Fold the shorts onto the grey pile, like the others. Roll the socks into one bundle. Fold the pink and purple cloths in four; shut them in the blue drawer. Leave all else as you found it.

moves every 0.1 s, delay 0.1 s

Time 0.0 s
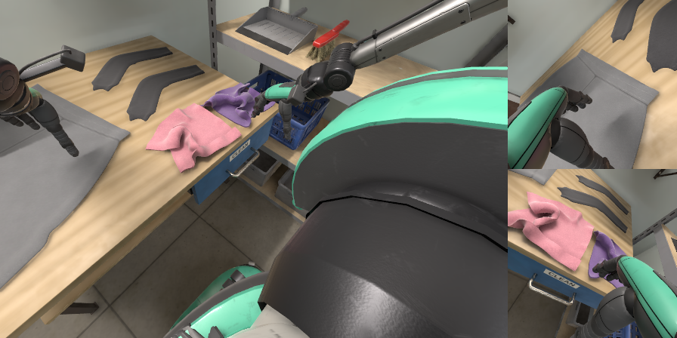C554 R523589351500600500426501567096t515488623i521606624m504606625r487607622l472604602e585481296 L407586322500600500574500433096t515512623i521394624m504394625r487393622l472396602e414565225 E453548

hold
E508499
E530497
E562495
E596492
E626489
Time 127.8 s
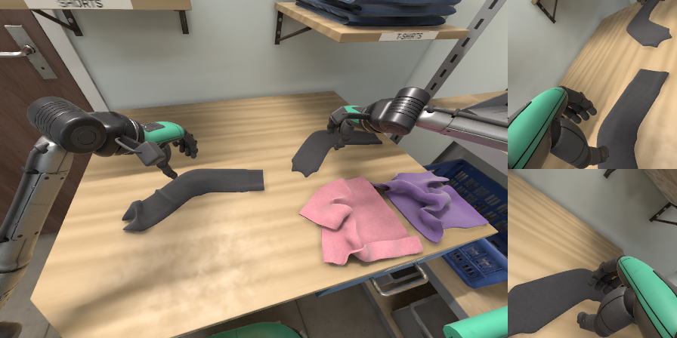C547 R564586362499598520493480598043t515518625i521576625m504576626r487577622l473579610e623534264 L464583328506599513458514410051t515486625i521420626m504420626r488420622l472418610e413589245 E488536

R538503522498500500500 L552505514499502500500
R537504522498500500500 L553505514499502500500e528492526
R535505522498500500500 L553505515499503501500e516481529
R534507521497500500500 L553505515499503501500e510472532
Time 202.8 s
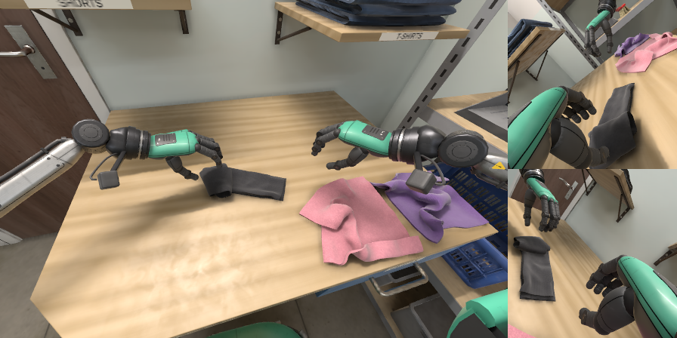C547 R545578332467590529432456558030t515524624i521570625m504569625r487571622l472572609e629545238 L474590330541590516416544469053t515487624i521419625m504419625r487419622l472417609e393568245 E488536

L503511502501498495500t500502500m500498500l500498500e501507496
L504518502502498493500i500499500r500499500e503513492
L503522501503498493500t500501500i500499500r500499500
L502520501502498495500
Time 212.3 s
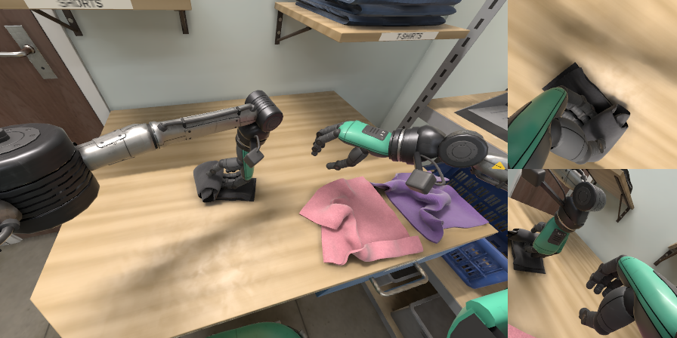C547 R545579332467590529432456558030t515524624i521570625m504569625r487571622l472572609e629545238 L480599330416555504446416502029t515475625i521431626m504431626r487431622l472429609e441544283 E488536

L507498499
L509498499
L511498498
L511498499
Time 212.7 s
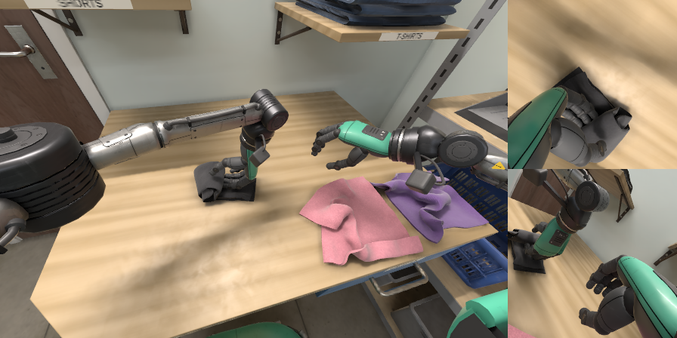C547 R545579332467590529432456558030t515524624i521570625m504569625r487571622l472572609e629545238 L483598330416555504445416502035t515478624i521428625m504428625r487428622l472425609e443544283 E488536

L511498499
L510497499
L509494499i500499500m500499500r500499500
L507489499e505492501
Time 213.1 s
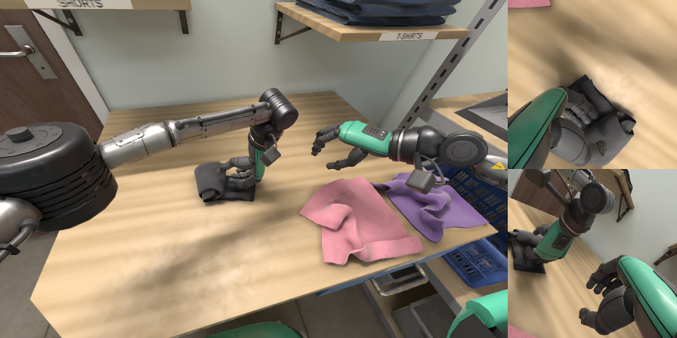C547 R545579332467590529432456558030t515524624i521570625m504569625r487571622l472572609e629545238 L487597329416555503446416502035t515478624i521428625m504428625r487428622l472425609e447544283 E488536

L505484499t500502500i500498500m500498500r500498500l500498500e503489501
L503480499
L502483499
hold
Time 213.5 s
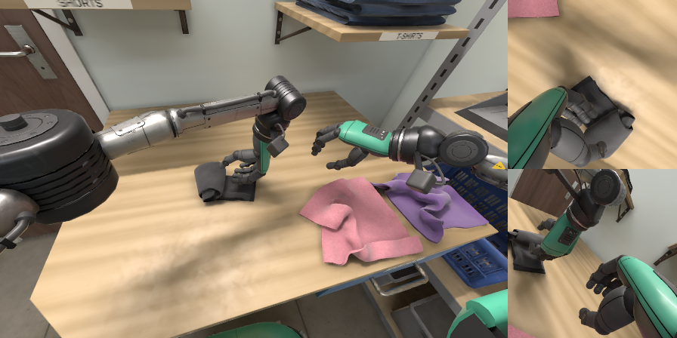C547 R545578332467590529432456558030t515524624i521570625m504569625r487571622l472572609e629545238 L489590329416555504445416502039t515480624i521426625m504426625r487426622l472424609e449539284 E488536

L500498500
hold
hold
L498498500500499498500
L496496500500498494500t500501500i500499500m500499500r500499500l500499500e487494500
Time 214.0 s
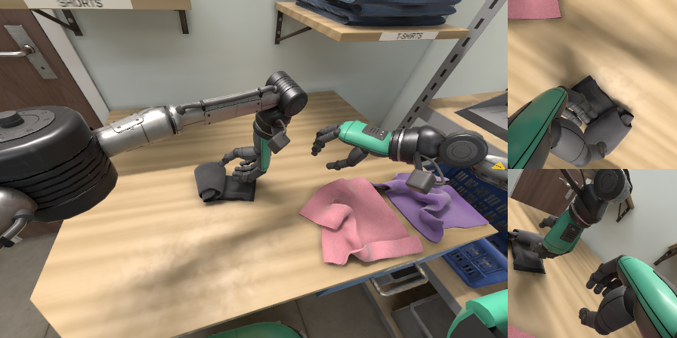C547 R545579332467590529432456558030t515524624i521570625m504569625r487571622l472572609e629545238 L489589329416555503445416502039t515480624i521426625m504426625r487425622l472424609e448539284 E488536

L492493500500497489500e475490500
L489491500500496485500t500502500i500498500m500498500r500498500l500498500e467489498
L487490499500494482500e462495496
L487491499500494481500t500503500i500498500m501498500r500498500l500498500
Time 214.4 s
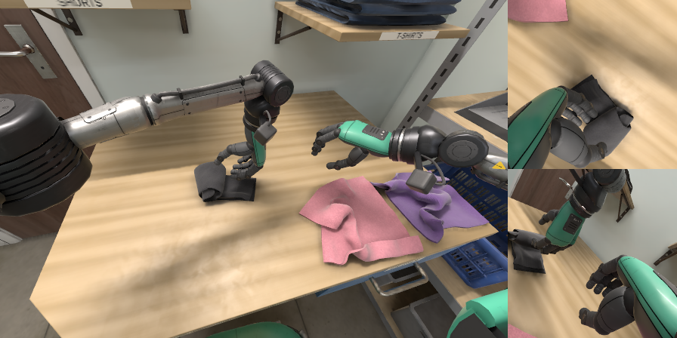C547 R545579332467590529432456558030t515524624i521570625m504569625r487571622l472572609e629545238 L486587329426568500432426499042t514481624i521424625m503425625r487424622l472422610e437536283 E488536

L486494499500494480500
L486496500501495480500t501503500i500498500m500498500r500498500l500498500
L486497500502495481500i500498500m500498500l500498500
L486498500502496481500t500502500i500498500m500498500r500498500l500497500
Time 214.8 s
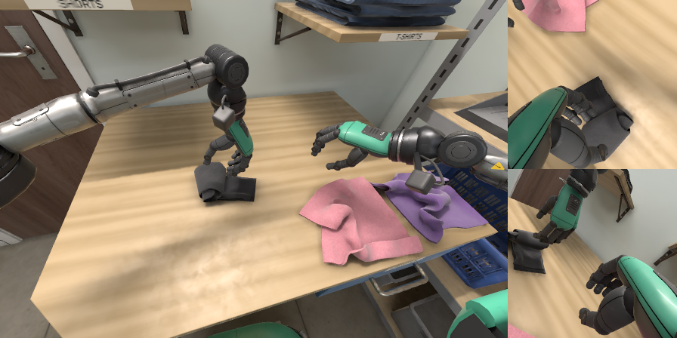C547 R545579332467590529432456558030t515524624i521570625m504569625r487571622l472572609e629545238 L482585329445583497417445493046t515484624i521423625m504423625r487422622l472420610e424539280 E488536

L486498499502496480500t500502500i500498500m500498500r500498500
L486498500502495480500t500502500i500498500m500498500r500497500l501498500
L487498500502495481500t500502500i500498500m500498500l501498500
L488499500502496481500t500502500i500498500m500498500r500498500e472513479
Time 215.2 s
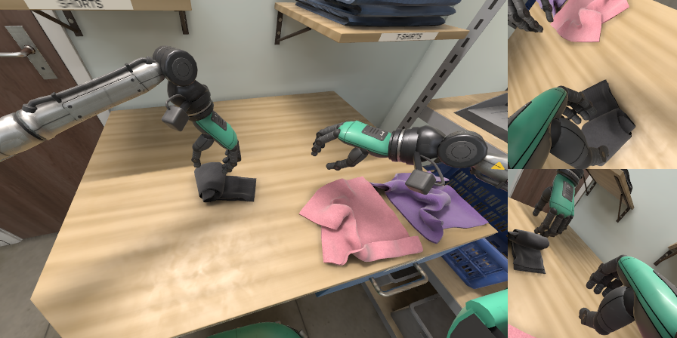C547 R545579332467590529432456558030t515524624i521570625m504569625r487571622l472572609e629545238 L478585329470595497406470486051t515486624i521420625m504420625r487420622l472417610e410545273 E488536

L488499499502496480500t500502500i500498500m500498500r500498500l500498500
L488500499502496480500t500502500i500498500m500498500
L489501499503496481500t500502500i500498500m500498500r500498500l500498500
L491503498504497481500t500502500i500498500m500498500r500498500
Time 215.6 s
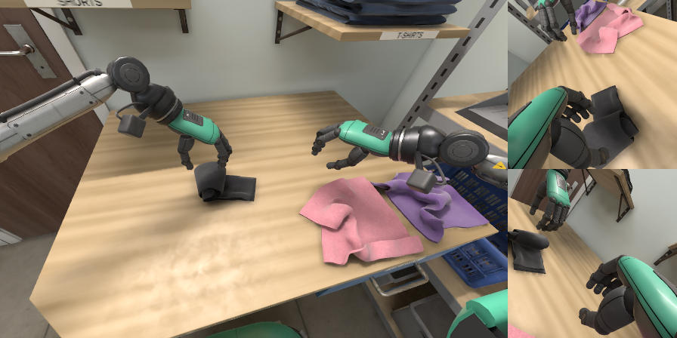C548 R545578332467590529432456558030t515524624i521570625m504569625r487571622l472572609e629545238 L474585328500600500402500479056t515489624i521418625m504418625r487417622l473414610e398552261 E488536

L491504498504497481500t500502500i500498500
L491505499504496480500t500502500i500498500m500498500r500498500l500499500
L492506499504497481500
L493506499504497482500l500499500
